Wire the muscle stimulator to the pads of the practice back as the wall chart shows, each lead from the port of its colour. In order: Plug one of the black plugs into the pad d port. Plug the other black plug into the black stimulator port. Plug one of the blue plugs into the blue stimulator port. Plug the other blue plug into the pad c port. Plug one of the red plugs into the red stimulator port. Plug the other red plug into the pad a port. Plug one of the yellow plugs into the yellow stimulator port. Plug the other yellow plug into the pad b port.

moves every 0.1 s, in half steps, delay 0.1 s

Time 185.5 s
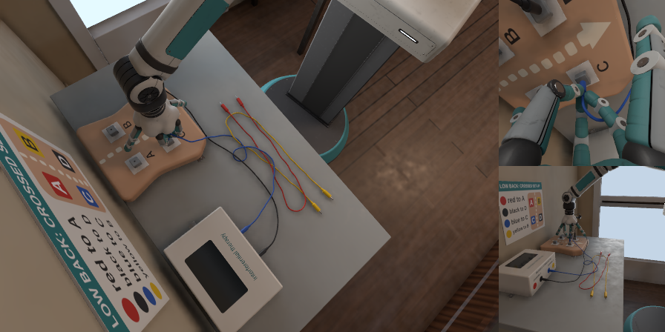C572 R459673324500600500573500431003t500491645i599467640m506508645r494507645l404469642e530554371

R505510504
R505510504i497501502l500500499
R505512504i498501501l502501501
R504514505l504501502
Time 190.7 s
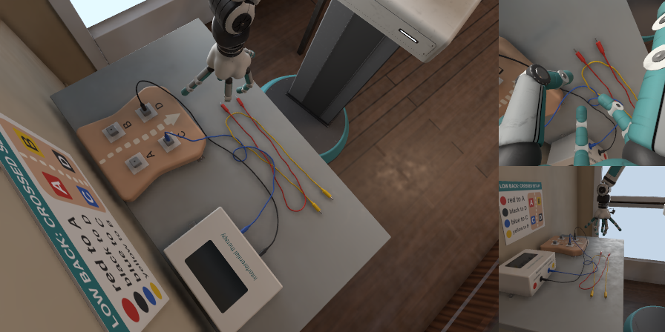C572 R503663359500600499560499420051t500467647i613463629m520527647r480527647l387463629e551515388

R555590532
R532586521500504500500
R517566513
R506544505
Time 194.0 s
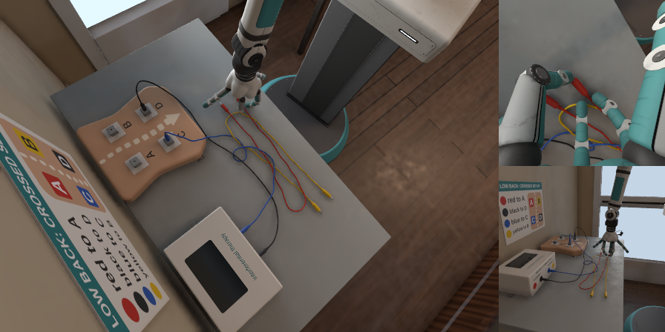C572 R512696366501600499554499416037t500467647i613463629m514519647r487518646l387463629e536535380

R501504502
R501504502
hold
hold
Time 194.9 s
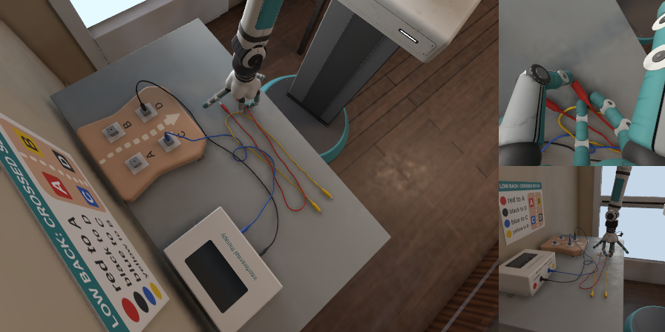C572 R512697366500600499554499416031t500467647i613463629m511516647r490515647l387463629e535536380

Rm496493499r504493499
Rm496493499r504493499
Rm495494499r505494499
R501500502m495494499r505494499
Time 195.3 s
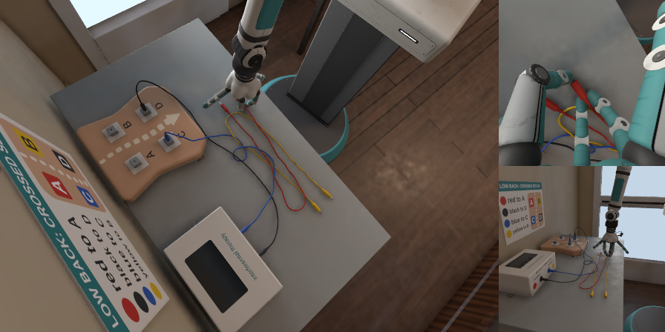C572 R512697366500600499554499416024t500466647i613463629m509511648r492510648l387463629e535536380

Rm494494498r507493497
Rm492492496r508492495
Rm496497497r503498497
Rm498500498r501502499
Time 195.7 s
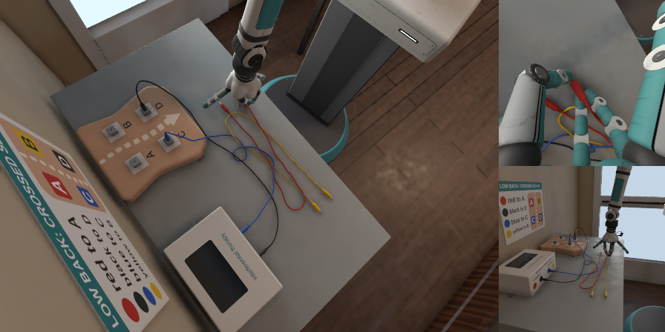C572 R512697366500600499554499416016t500466647i613463629m506506648r496504647l387463629e535536380

Rm499501499r500503500
Rr501503500
hold
hold
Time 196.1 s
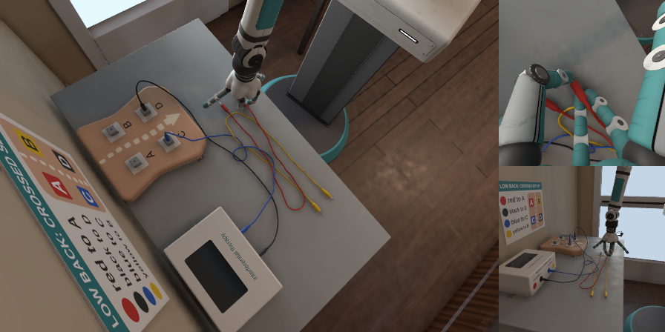C572 R512697366500600499554499416018t500466647i613463629m507507648r494505647l387463629e535536380

R501500502504500502500m498499499
R501498502508500504500
R503498500512500506500
R501498502513500508500
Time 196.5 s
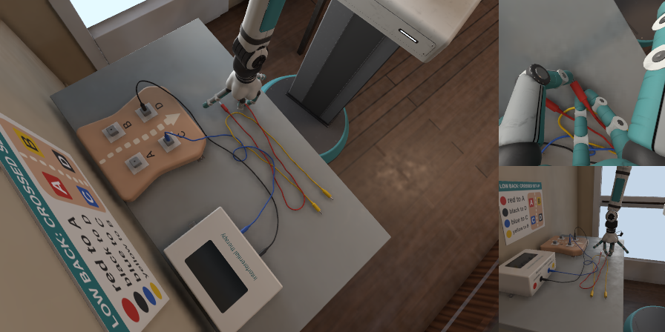C572 R512697367499600502554502416019t500467647i613463629m507507648r493506647l387463629e536536379

R500496500515500511500
R500496500519500513500
R500496500522500514500
R500496503523500515500
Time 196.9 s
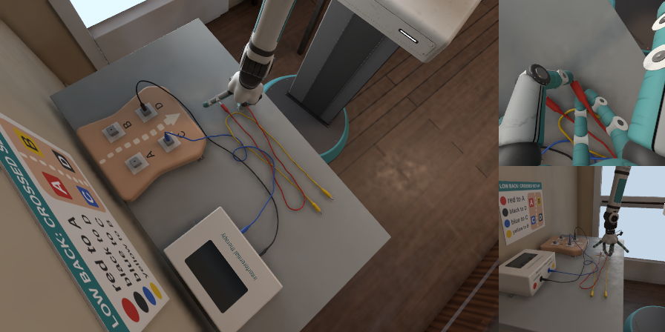C572 R512696367491599514554517417019t500467647i613463629m507507648r493506647l387463629e539536373

R501498502525500517500
R500498500527500517500
R500498500527500517500
R501500502526500518500
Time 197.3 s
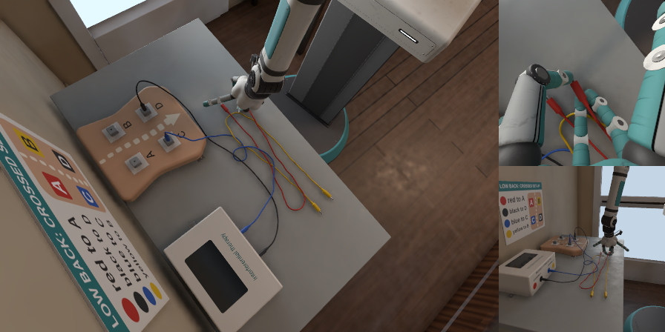C572 R511696367480592532550538423019t500467647i613463629m507507648r493506647l387463629e543539365

R502498499526500518500
R503500498527500517500
R503500498527500517500
R503500498525500517500
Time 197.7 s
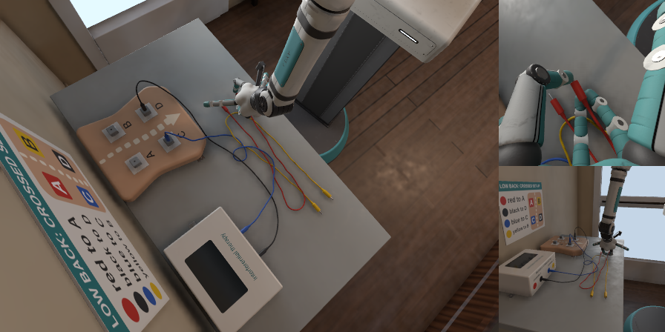C572 R511695367468581550544559432019t500467647i613463629m507507648r493506647l387463629e548546356

R503500498519500513500
hold
hold
hold
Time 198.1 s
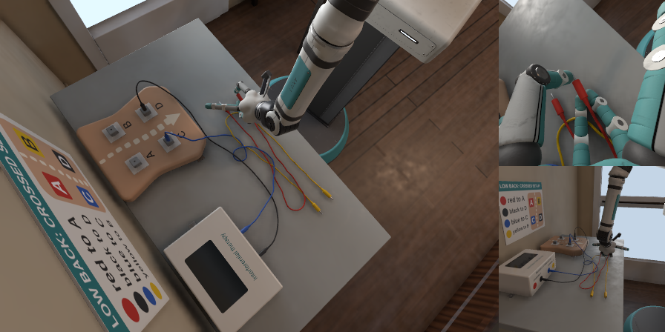C572 R512695367461570560538572442018t500467647i613463629m507507648r494506647l387463629e551553350

hold
hold
R500500503
R498500504
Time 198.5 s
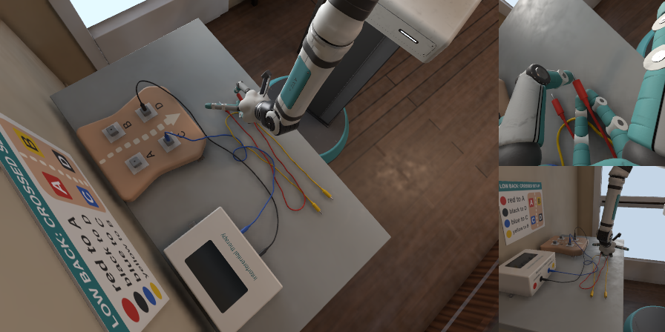C572 R512695367461570560538572441018t500467647i613463629m507507648r494506647l387463629e551553350

hold
hold
hold
hold
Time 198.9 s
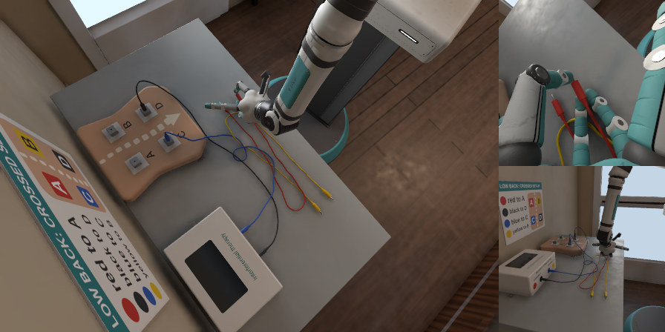C572 R511696367461570560538572441019t500467647i613463629m507507648r494506647l387463629e551553350

hold
hold
hold
hold
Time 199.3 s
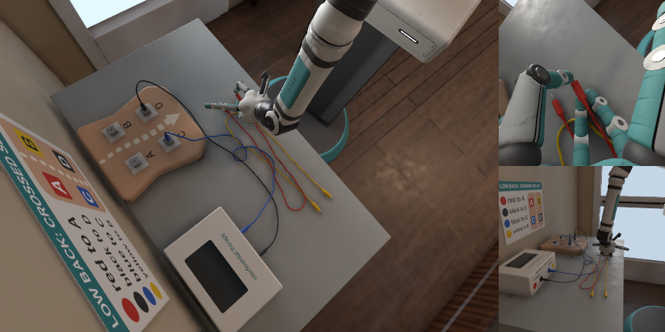C572 R511696367461570560538572441019t500467647i613463629m507507648r494506647l387463629e551553350

hold
hold
hold
R503498498510500507500
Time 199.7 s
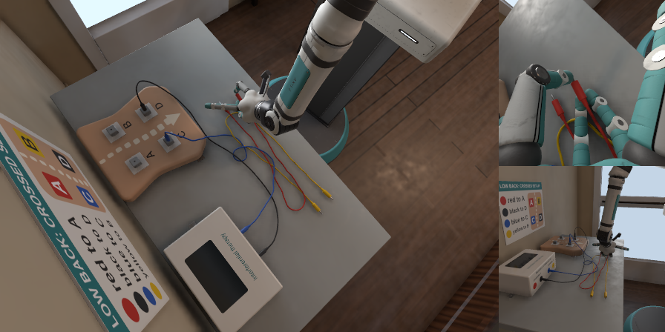C572 R511696367461570560538572441019t500467647i613463629m507507648r494506647l387463629e551553350

R505496494518500511500
R505498494514500509500
hold
hold
